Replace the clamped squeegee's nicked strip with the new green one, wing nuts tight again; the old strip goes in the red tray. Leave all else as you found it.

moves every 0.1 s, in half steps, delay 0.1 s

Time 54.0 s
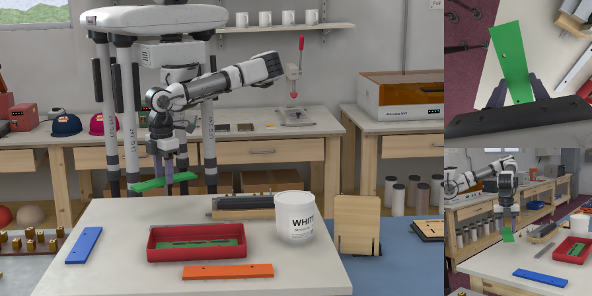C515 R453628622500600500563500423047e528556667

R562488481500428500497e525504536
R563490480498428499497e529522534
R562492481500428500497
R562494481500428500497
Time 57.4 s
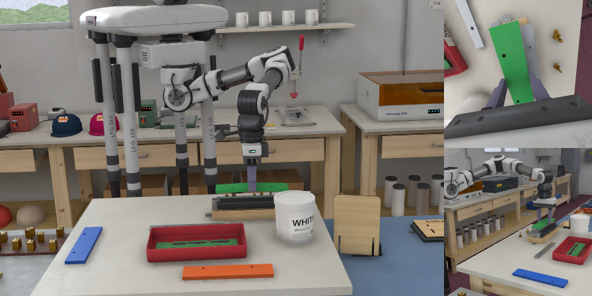C515 R513629604499600500501500600047e540555688

R502502541
R504506555
R502506554
R502506541
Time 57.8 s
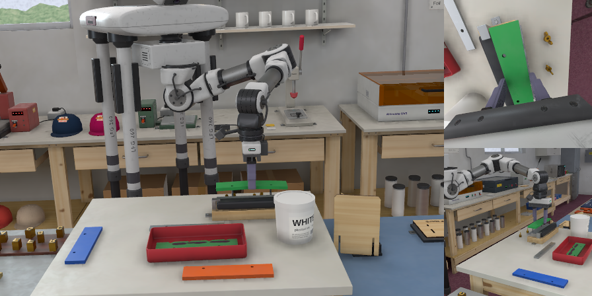C515 R513630611500600500501500600047e542554695

R499506522
R500510507
R500514500
R500520500
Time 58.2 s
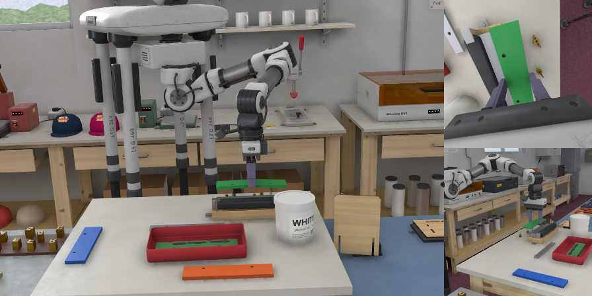C515 R513632617499600500501500600047e543554699

R500520500
R500518500
R500514500
R500510500
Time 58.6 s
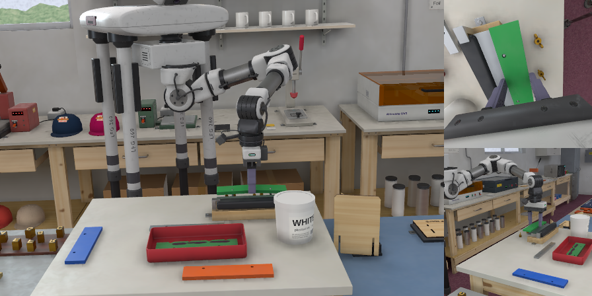C515 R513636617499600500501500600047e543556699

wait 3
R500500500500500500510
R500500500500500500509
hold
R500498500
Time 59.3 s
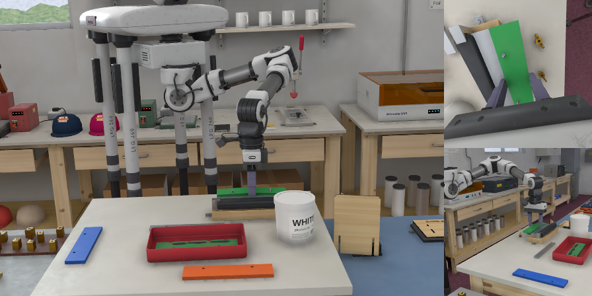C515 R513637617499600500501500600047e543556698

hold
hold
R500494500500500500484
R500484500
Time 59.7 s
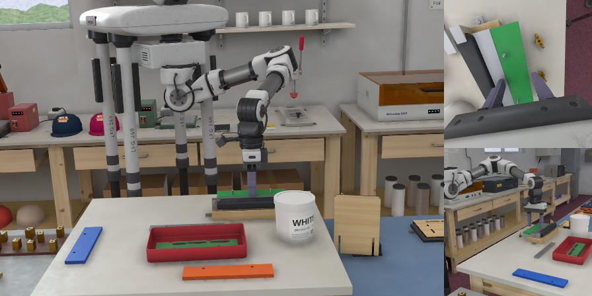C515 R513637617499600500501500600056e543556698

R494472495
R484462488
R465464474
R444478458
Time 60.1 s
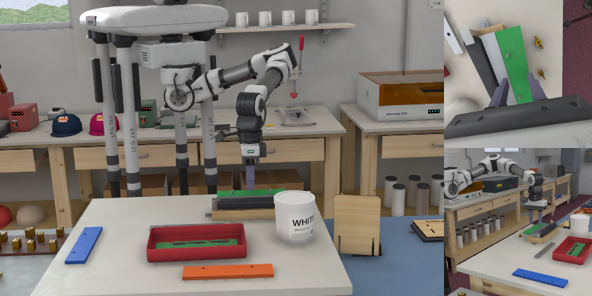C515 R512632616499600500501500600040e542554698

R426492445
R418498439e471508418
R417500438
R417502438
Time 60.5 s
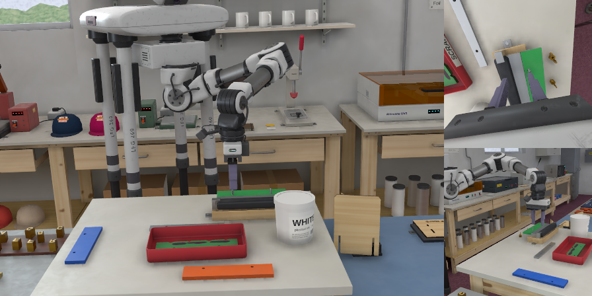C515 R498629605499600500501500600040e537553684

R417504438
R417504438500500500500
R423508440
R432518447
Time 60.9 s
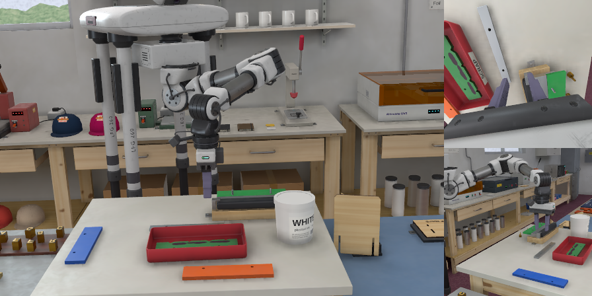C515 R481629592499600500501500600040e528555667

R449526462
R468526476
R486520489
R495510496
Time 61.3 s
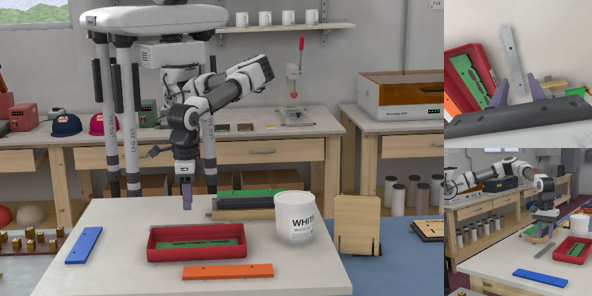C515 R470634583499600500501500600040e520558656

hold
hold
hold
R500508500
R500520500
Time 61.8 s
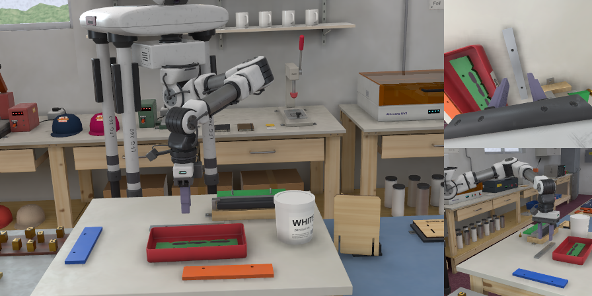C515 R469635583499600500501500600040e519559655

R498538499
R498548499
R500548500
R500540500500500500470
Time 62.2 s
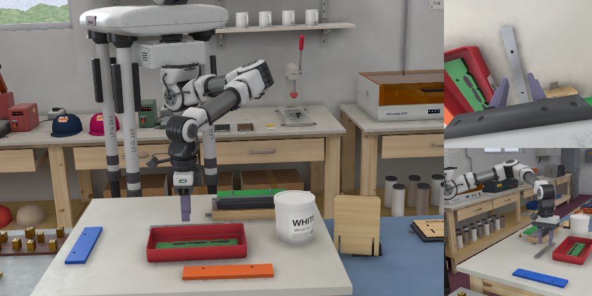C515 R469642583499600500501500600040e519562654

R500528500
R500516500
hold
hold
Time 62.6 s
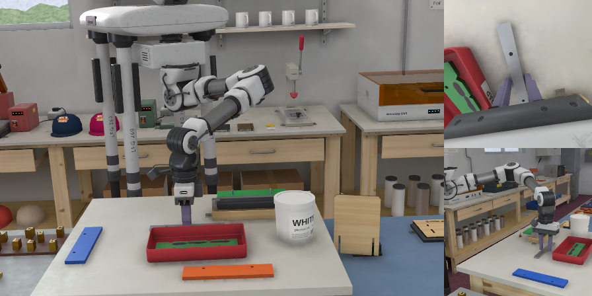C515 R469648583499600500501500600023e519566653

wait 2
R500494500
R500482500
R500458500
R500436500
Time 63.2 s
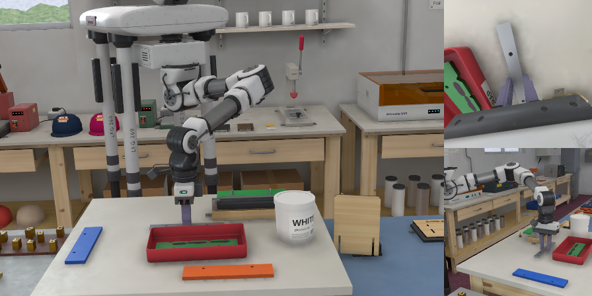C515 R469647583499600500501500600022e519565653

R503424502
R510424507
R530442520
R552464534
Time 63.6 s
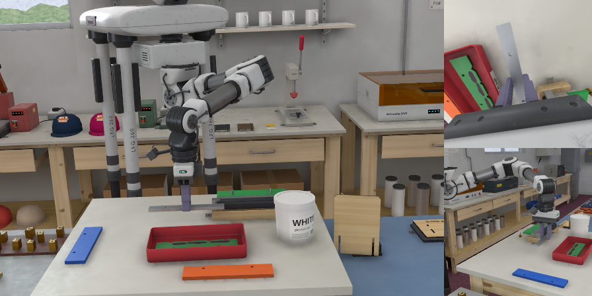C515 R470633583499600500501500600022e520558656

R573484550e552490564
R584494558
R590502563
R592502561
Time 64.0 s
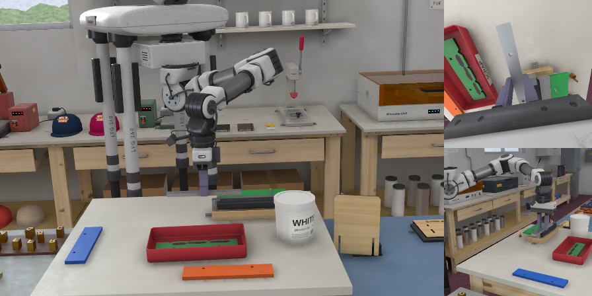C515 R483628593499600500501500600022e529554669

R592500561
R589500562
R582506557
R571510548
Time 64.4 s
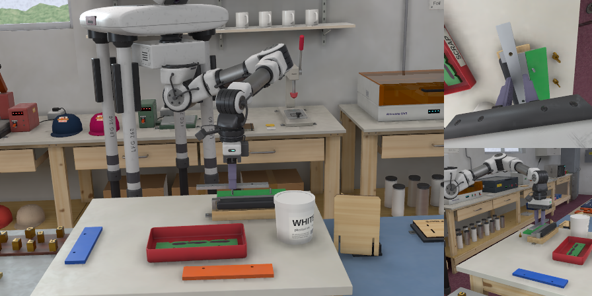C515 R502628606499600500501500600022e538553686

R548512533
R526512519
R510508507
hold
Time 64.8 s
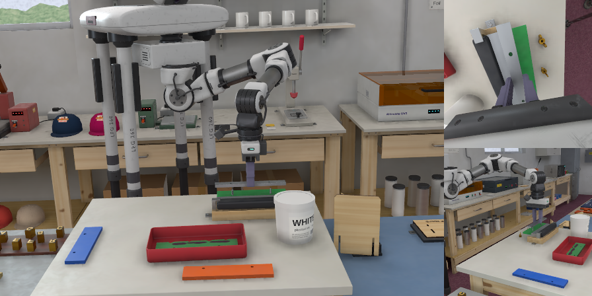C515 R513631613499600500501500600022e542554696

hold
hold
R500502500
R500504500
R500508500
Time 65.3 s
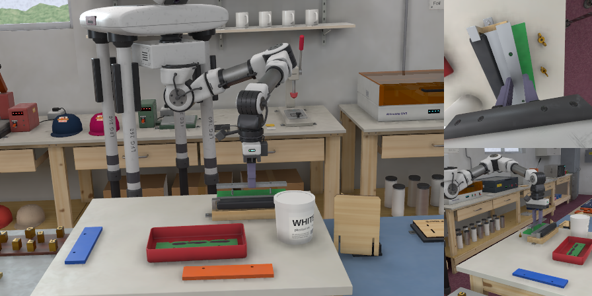C515 R513631614499600500501500600022e542554696

R500508500
R500512500
R500514500
R500516500
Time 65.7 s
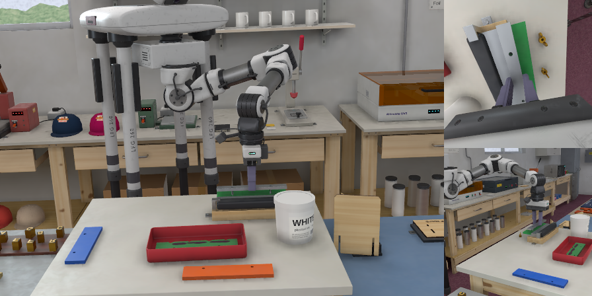C515 R513634614499600500501500600022e542555696

R500516500
R500512500
R500508500
hold
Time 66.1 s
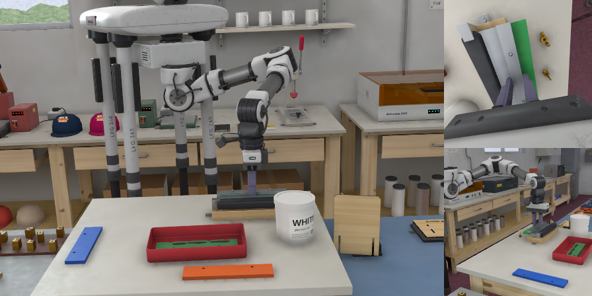C515 R513637614499600500501500600022e543556695

hold
hold
R500500500500500500516
hold
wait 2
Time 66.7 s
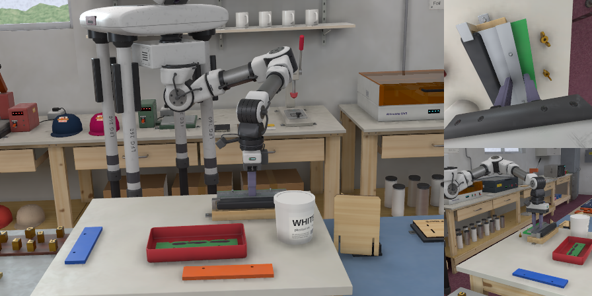C515 R513637614499600500501500600033e543557695

hold
hold
R500494500500500500510
R500484500
R500470503500502500500
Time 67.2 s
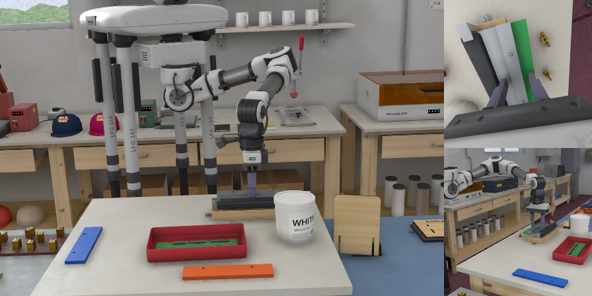C515 R513637614499600500502500600048e543556695

R501460506500508500500
R503462510500518500500
R505478514500528500500
R507492520500536500500
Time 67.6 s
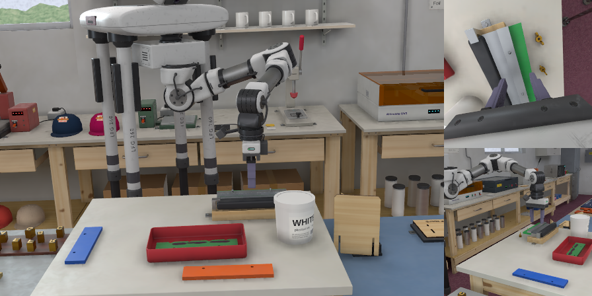C515 R513630615500600500508500600048e542553698

R507500520500540500500
R506502522500540500500
R506502522500540500500e509516524
R507500520500540500500
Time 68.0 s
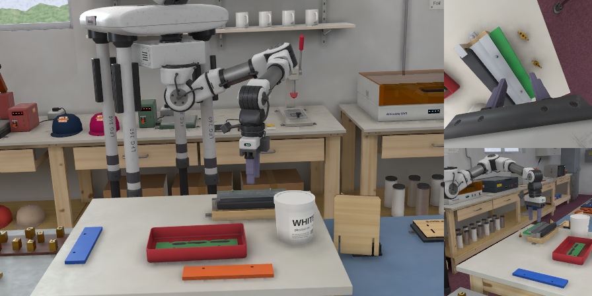C515 R515629619500600500534500594048e543554702

R507500520500540500500
R507500520500540500500
R506502522499540502500
R506502522499540502500
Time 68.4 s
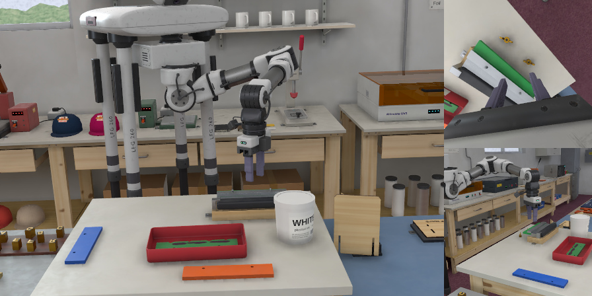C515 R516629623500600500560500580048e545557707

R508502523500540500500
R507500520500540500500
R507500520500540500500
R506508519500536500500
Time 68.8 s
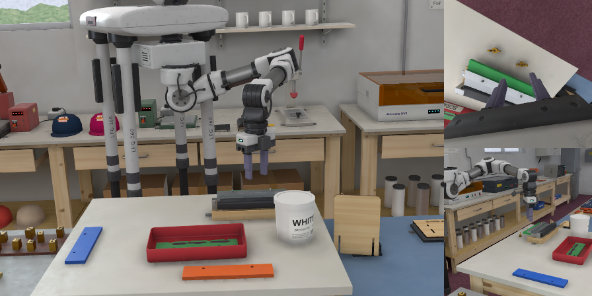C515 R518629628500600500580500560048e546559712

R505518516500530500500
R503526510500520500500
R502526504500510500500
R500520503
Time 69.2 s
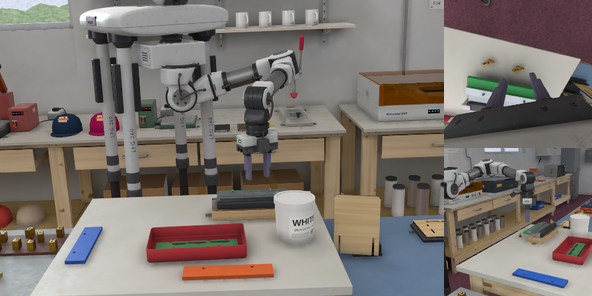C515 R519632631500600500591500541048e547561715

R499510502
hold
hold
R500508500
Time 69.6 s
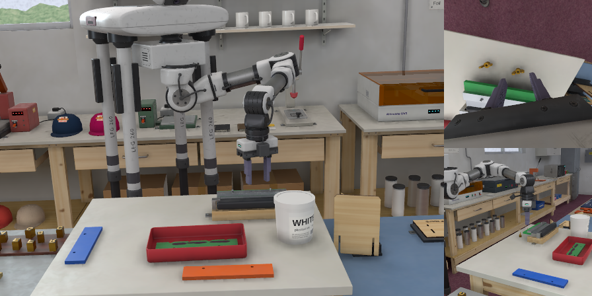C515 R518635631500600500592500540048e547563715

R501520498
R501536498
R500546500
R498546499
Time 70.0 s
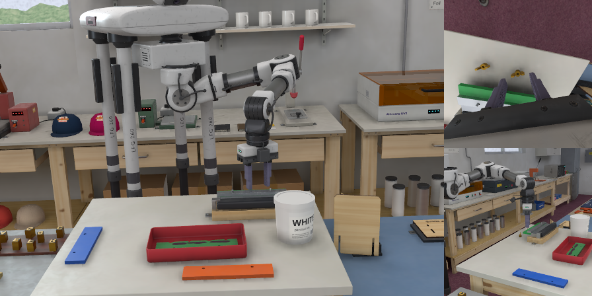C515 R519640631500600500592500540048e548564714

R498538499
R500526500
R500516500
hold
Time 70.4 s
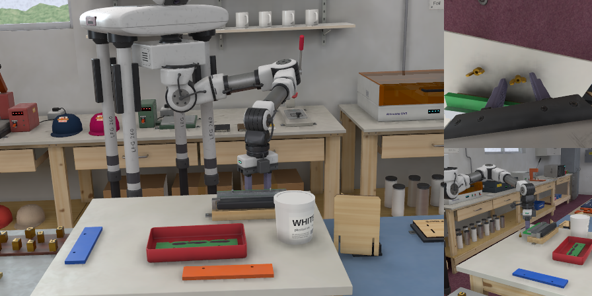C515 R518647631499600500592500540048e548569713

R500502500
hold
R502500501500502500473
hold
R500500500500500500500
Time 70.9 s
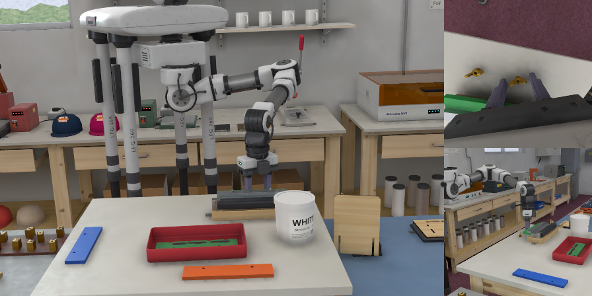C515 R518648631500600500592500539048e548569713

hold
hold
hold
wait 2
R500494500
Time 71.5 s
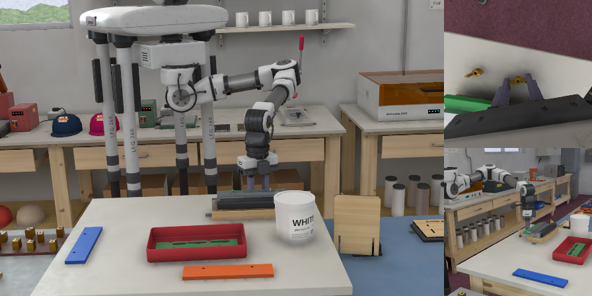C515 R518648631500600500592500539033e548569713

R500484500
R500464500
R500446500
R501432498
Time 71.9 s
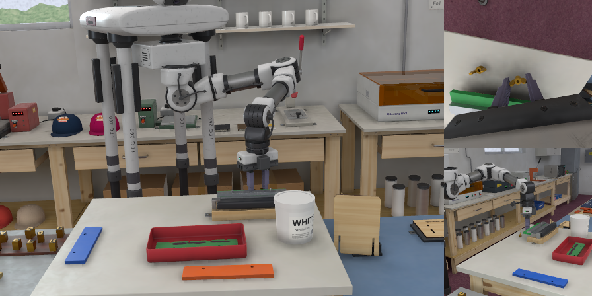C515 R518643631500600500592500539033e548567713

R503430492
R512440474
R520456453
R529474434
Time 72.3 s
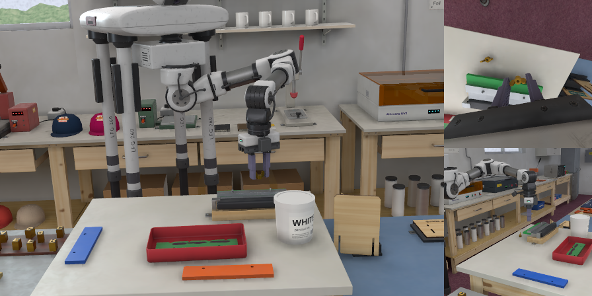C515 R520630628500600500592500539033e547560713

R531488428
R526494442
R516498462
R509498482
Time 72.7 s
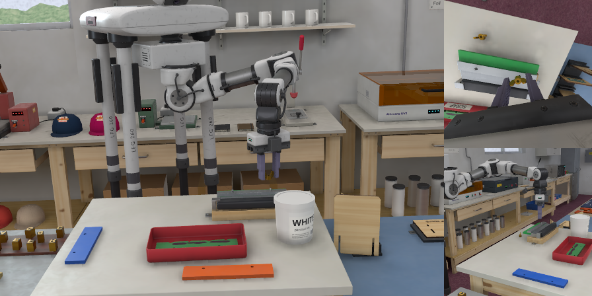C515 R526627615499600501592500539033e545561702

hold
hold
hold
R500506500
R500514500
